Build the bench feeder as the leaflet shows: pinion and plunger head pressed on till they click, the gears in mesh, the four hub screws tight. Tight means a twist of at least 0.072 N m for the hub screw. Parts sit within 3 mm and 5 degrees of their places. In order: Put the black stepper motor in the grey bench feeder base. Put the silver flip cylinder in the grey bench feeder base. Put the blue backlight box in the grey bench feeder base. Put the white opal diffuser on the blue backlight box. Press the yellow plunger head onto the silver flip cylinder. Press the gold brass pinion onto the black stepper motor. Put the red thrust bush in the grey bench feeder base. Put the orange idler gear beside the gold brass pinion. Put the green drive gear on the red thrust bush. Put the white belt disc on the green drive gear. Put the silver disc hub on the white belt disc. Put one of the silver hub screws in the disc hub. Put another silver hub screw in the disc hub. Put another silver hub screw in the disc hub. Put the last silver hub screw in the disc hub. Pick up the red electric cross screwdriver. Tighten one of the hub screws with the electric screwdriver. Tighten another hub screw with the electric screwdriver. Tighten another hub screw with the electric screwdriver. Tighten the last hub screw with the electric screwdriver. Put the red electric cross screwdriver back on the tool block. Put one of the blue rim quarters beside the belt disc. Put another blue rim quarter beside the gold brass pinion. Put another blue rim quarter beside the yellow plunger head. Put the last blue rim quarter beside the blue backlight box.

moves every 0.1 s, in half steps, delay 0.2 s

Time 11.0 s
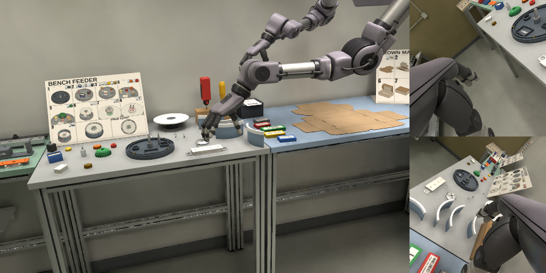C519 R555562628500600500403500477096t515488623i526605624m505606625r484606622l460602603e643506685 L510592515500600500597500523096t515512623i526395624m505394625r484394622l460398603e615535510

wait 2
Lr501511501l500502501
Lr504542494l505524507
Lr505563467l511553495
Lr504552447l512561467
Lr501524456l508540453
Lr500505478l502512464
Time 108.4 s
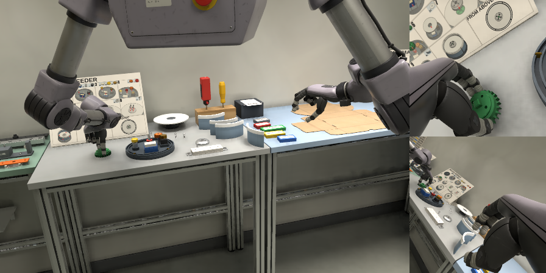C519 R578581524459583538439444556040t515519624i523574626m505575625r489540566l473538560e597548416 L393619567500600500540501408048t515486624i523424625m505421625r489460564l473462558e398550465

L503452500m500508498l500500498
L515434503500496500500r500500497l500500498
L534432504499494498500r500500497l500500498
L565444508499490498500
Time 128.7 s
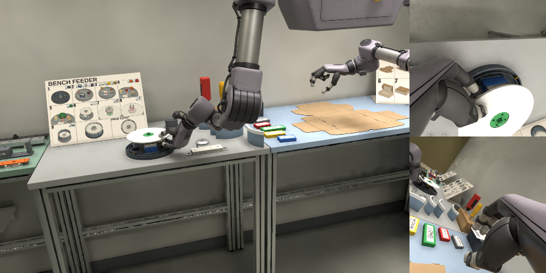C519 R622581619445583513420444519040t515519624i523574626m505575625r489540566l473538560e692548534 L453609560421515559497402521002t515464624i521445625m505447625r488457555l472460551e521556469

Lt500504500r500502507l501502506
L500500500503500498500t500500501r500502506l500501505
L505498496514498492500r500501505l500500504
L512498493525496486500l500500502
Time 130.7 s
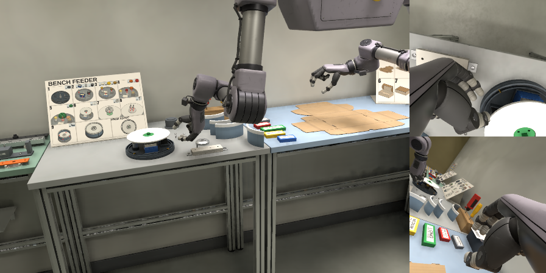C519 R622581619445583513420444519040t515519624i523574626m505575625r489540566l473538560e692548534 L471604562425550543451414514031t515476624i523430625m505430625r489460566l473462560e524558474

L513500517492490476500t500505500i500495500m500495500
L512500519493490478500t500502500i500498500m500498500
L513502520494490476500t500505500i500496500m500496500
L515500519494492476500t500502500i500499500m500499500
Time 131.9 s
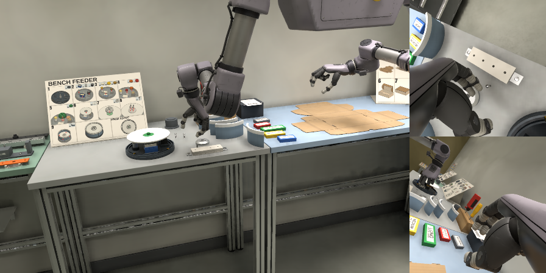C519 R622581619445583513420444519040t515519624i523574626m505575625r489540566l473538560e692548534 L483606574461591516409459508055t515488624i524418625m505418625r489460566l473462560e507558498

L528512539486478445500
L521520534488480451500i500498500
L516530521492488471500
L510534510
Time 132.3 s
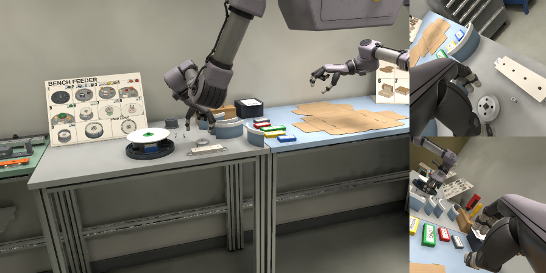C519 R621581619445583513420444519040t515519624i523574626m505575625r489540566l473538560e692548534 L490608581493600502400493497070t515496624i524410625m505411625r489460566l473462560e501555508

L507524502500500497500
L501508502
hold
hold
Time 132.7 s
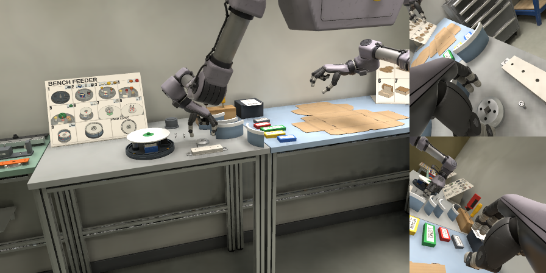C519 R622581619445583513419444519040t515519624i523574626m505575625r489540566l473538560e692548534 L492614583502600500400502494071t515496624i524410625m505411625r489460566l473462560e501554515

L500518500
L497534500t500497500i500502500m500502500
L500538500t500495500l500500499
L501532502t500491500i500504500m500504500r500500498l500500498
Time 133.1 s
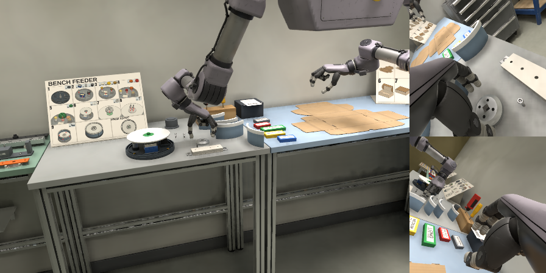C519 R622581619445583513420444519040t515519624i523574626m505575625r489540566l473538560e692548534 L492617583502600500400502494071t515496624i524410625m505411625r489460566l473462560e501554515

L500518500t500498500i500501500m500501500r500499500l500501500
Lt500502500i500501500r500500501
Lt500497500i500503500m500503500r500500501l500500501
Lt500495500i499505500m500505500
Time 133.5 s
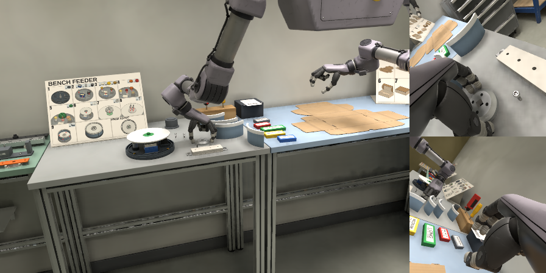C519 R621581619445583513420444519040t515519624i523574626m505575625r489540566l473538560e692548534 L492621584502600500400502494062t515490624i524413625m505413625r489460566l473463559e503554518

Li499505500
Li500505500m500505500
Lt500495500i500505500m500505500
Li500505500m500505500
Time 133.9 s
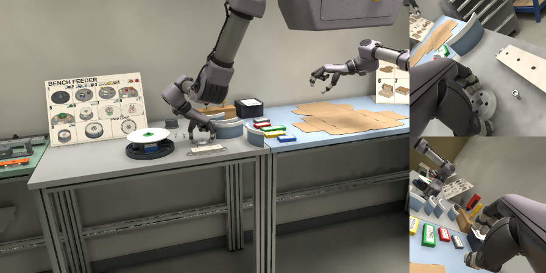C519 R621581619445583513420444519040t515519624i523574626m505575625r489540566l473538560e692548534 L491621584501600500400501494056t515489624i524418625m505418625r489460566l473462560e503554518

Lt500498500i500501500m500501500
Lt500494500i500501500m500501500r500500499l500500499
Lt501489500i500503500m500503499r500500497l500500497
Lt501488500i500504500
L503490498t501488499i500505499m500505499r500500497
L504466499t500488499r500500497l500500498
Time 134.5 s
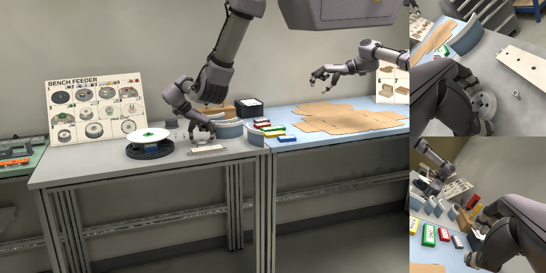C519 R621581619445583513420444519040t515519624i523574626m505575625r489540566l473538560e692548534 L491621584501600500400501494054t515489624i523420625m505420625r489460565l473462559e503554518

L496440498i500506499l500500498
L486424498r500500497l500500498
L471424495500494500500r500499497l500500498
L450436488499484498500
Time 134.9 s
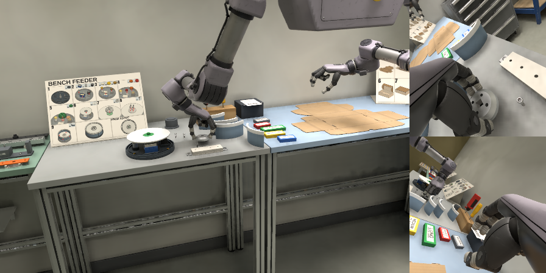C519 R622581619445583513420444519040t515519624i523574626m505575625r489540566l473538560e692548534 L491612583501600500400501494052t515487624i523420625m505420625r489460561l473462555e499553513

L425452482499478498500t501489499r500499497l500499498
L407468478500474500500
L399480474500470500500
L399486474502470499500t502489499r500499499l500499498
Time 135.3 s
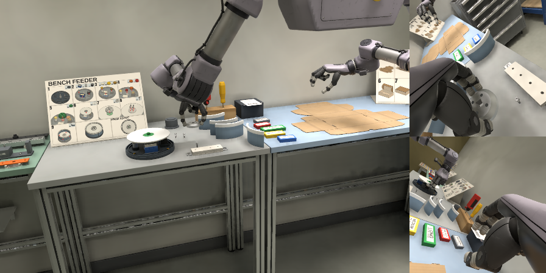C519 R622581619445583513420444519040t515519624i523574626m505575625r489540566l473538560e692548534 L478600581501600500402501482052t514487624i523420625m505420625r488459557l473462553e484545506

L396488474502472499500
L398486476500472500500
L402490478500472500500
L414500481501474502500
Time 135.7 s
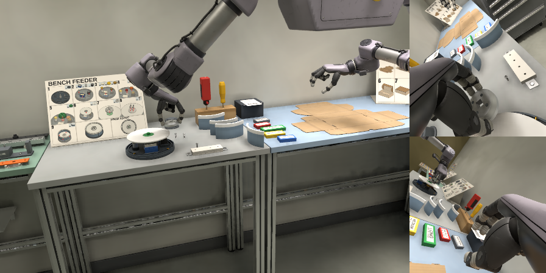C519 R622581619445583513420444519040t515519624i523574626m505575625r489540566l473538560e692548534 L456597575502600500408502461052t515487624i523420625m505420625r488458556l472461551e472534501

L437514483501480502500
L465528491
L490528497
L500514500498500501500
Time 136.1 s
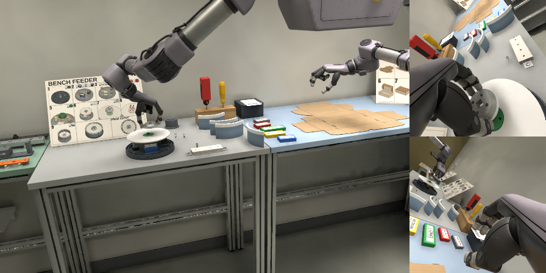C519 R621581619445583513420444519040t515519624i523574626m505575625r489540566l473538560e692548534 L440598571502600501416502446052t515487624i523420625m505420625r488458556l472461551e469531503

hold
hold
hold
L500504500501500504500
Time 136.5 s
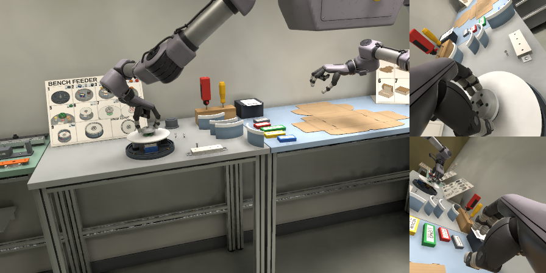C519 R622581619445583513420444519040t515519624i523574626m505575625r489540566l473538560e692548534 L439600571502600501416502445052t515487624i523420625m505420625r488458556l472461551e469531505

L500506500501500507500
L500506500
L500506500
L500508500
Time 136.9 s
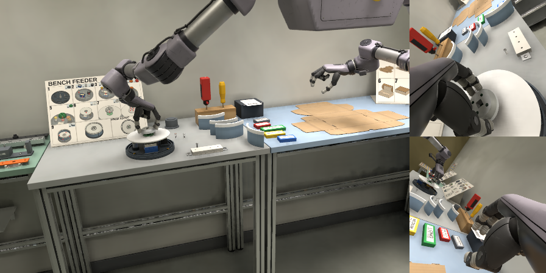C519 R622581619445583513420444519040t515519624i523574626m505575625r489540566l473538560e692548534 L439601571498600501416499445052t515487624i523420625m505420625r488458556l472461551e470532503

L500510500t500489499r500499500l500499500
L500510500
L500510500
hold
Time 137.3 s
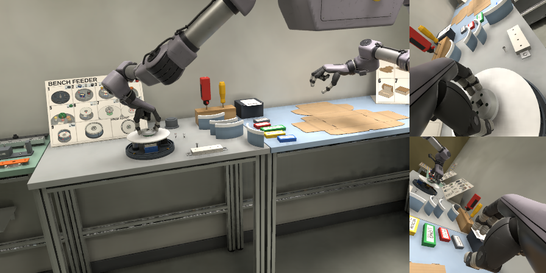C519 R622581619445583513420444519040t515519624i523574626m505575625r489540566l473538560e692548534 L439603571498600501416499445052t515487624i523420625m505420625r488457556l472460551e470533504

hold
hold
hold
L500500500t501492499i500504500m500504499
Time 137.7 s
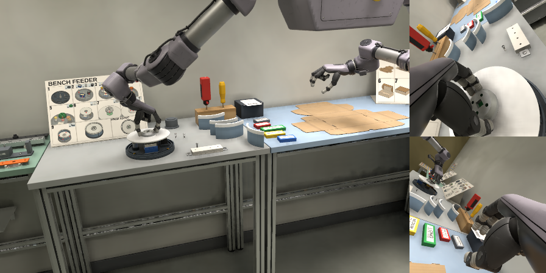C519 R622581619445583513420444519040t515519624i523574626m505575625r489540566l473538560e692548534 L439604571498600501416499445055t515489624i524419625m505419625r488457556l472460551e471533505

Lt500497500i500501500m500501500
Lt500501500i500499500m500499500
hold
Lt500501500i500499500m500499500
Lt500501500i500499500m500499500
Lt500503500i500497500m500497500
Lt500505500i501494500m500494500r500501503l500501502
Lr500502506l500501504
Li500497500r500503507l500501504
L500498500r500502506l500501505
L498478501r500501504l500501504
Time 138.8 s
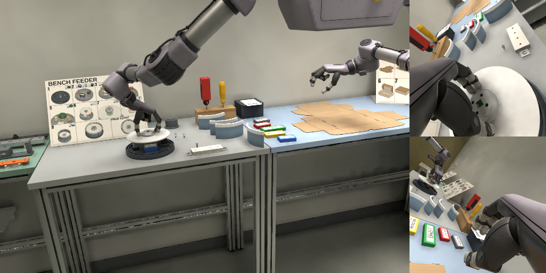C519 R622581619445583513420444519040t515519624i523574626m505575625r489540566l473538560e692548534 L439604571498600501416499445065t514493624i524413625m505413625r488458560l472461554e471533505

L501458502t501499500i500501500r500500503l500501504
L505460504500498500500m500501500
L512470509i500503500m500502500
L515482513504498502500t500499500i500501500m500501500
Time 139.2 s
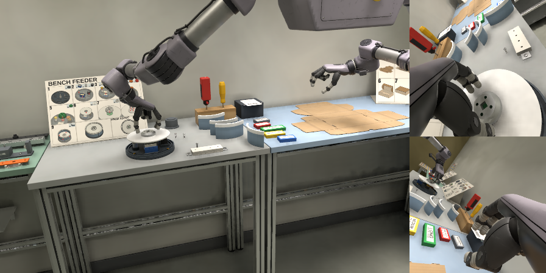C519 R621581619445583513420444519040t515519624i523574626m505575625r489540566l473538560e692548534 L439598572498600501416499445066t515494624i524413625m505413625r489460565l473462559e468531501

L517488515507496502500t500494500i500503500m500502500r500500499l500500499
L520496512507496502500t500499500r500501500l500501500
L522500516507496502500t500496500i499505500m500505500
L523502520507496502500t500496500i499505500m500505500r500500501l500500501
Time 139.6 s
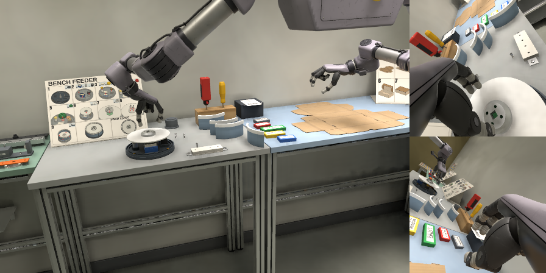C519 R622581619445583513420444519040t515519624i523574626m505575625r489540566l473538560e692548534 L442595574497600503417499444063t515492624i524415625m505414625r489460566l473462559e468530498

L523504520507496502500i499505500m500505500
L523504517507496502500t500496500i500505500m500505500
L523504517507496502500t500495500i500505500m500505500
L523502520507496502500i500505500m500505500
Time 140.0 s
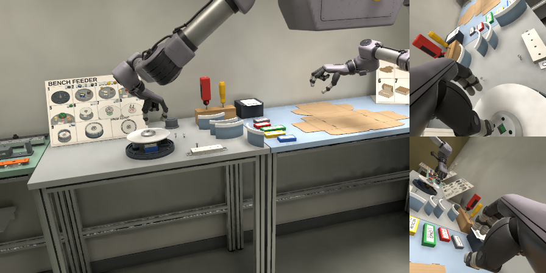C519 R622581619445583513420444519040t515519624i523574626m505575625r489540566l473538560e692548534 L448595579494599509419500441051t515487624i523421625m505420625r489460566l473462560e470532495

L523502520507498502500t500495500i500505500m500505500
L525504519507498502500t500496500i500504500m500505500
L525504519507496502500t500495500i500504500m500505500
L525502519507496502500t500496500i500504500m500505500
